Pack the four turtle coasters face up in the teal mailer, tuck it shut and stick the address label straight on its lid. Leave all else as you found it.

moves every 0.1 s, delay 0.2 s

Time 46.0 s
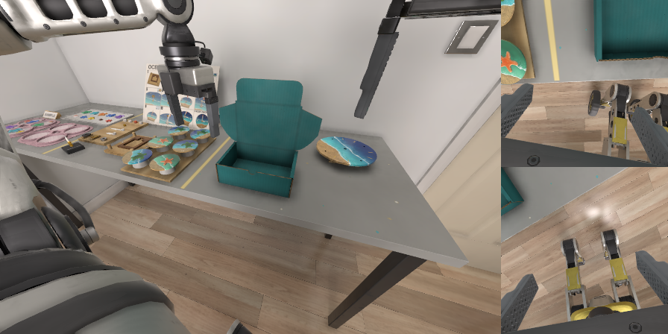C536 R541515289500600500584500445110e580473229 L465540344500600500584500445110e405495305

hold
R500498500 L500498500
R500492500e500492500 L500492500e500492500
R500484500e500483500 L500484500e500483500
R500478500e500478500 L500477500e500478500
R500474500e499478500 L500474500e501477499
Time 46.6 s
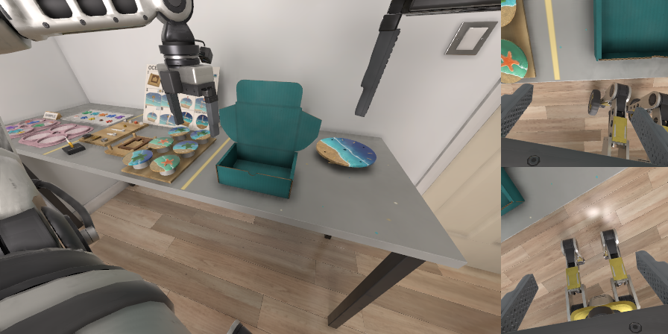C536 R541514289500600500584500445110e580473229 L465539344500600500584500445110e405495305

R500476500e499479500 L500476500e501478499
R500478500e500480500 L500478500e500479500
R500480500e500480500 L500480500e500480500
R500481500e500480500 L500481500e500480500
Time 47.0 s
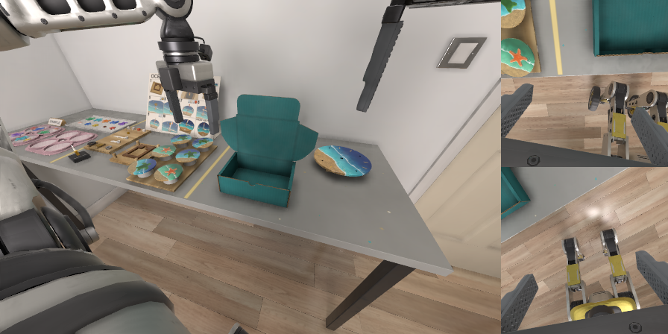C536 R541513289500600500584500445110e579473230 L465538344500600500584500445110e405494305

R500481500e500480500 L500481500e500480500
R500480500e500480500 L500480500e500480500
R500483500e501480500 L500483500e499481501
R500489500e502482500 L500488500e498485501
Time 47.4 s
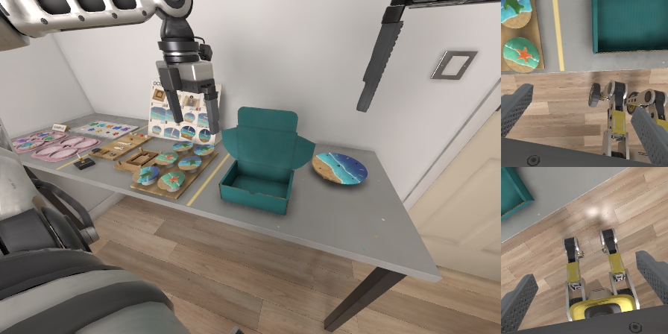C536 R542513289500600500584500445110e579473229 L465538344500600500584500445110e405494305

R500496500
L500500500
hold
hold
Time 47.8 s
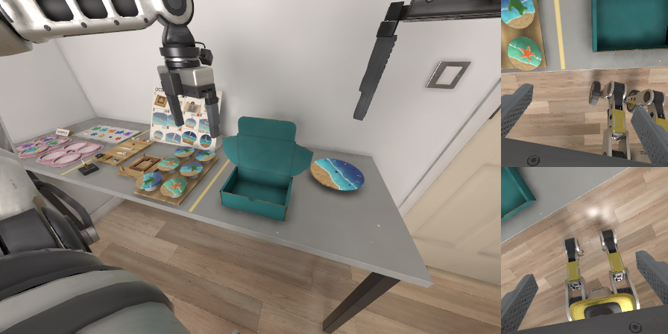C536 R541515289500600500584500445110e580473229 L465540344500600500584500445110e405495305

hold
B501500502
B507500512
B517500527
R500500502 B528501543
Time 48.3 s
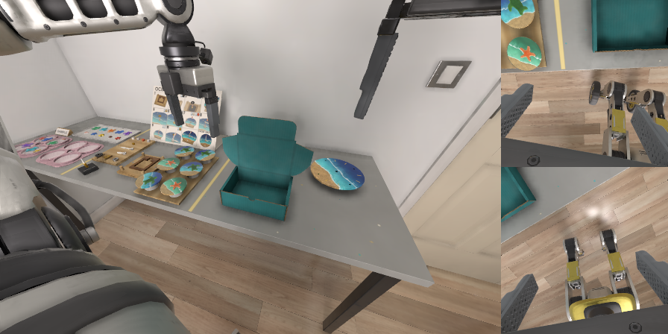C536 R541515289500600500584500445110e580473230 L465540344500600500584500445110e405495305

L500501501 B536502556
L499501501 B540502564
B542503566
L499500500 B540503564
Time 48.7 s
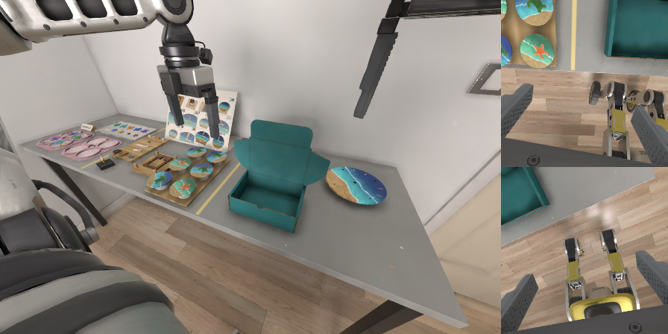C536 R541515290500600500584500445110e579473229 L465540344500600500584500445110e405495305

B535502556
B528501545
B518500530
L501499499 B508500513
